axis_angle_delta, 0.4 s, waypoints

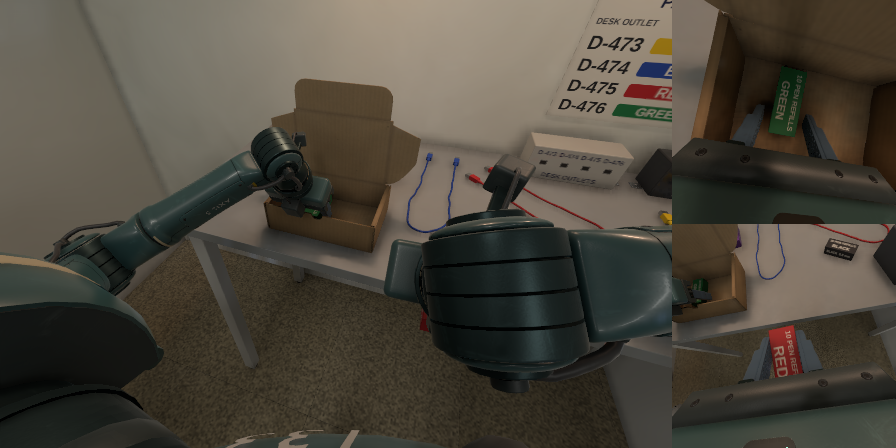R 355 31 142, 67 9 -74, 17 -98 3, 33. L 521 305 20, 49 5 -87, 12 -99 1, 54. Base. Camera 104 38 412, 67 34 -65, 46 -89 0

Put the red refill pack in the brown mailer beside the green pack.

right gripper: 2.9
left position: -2.2 0.8 7.8
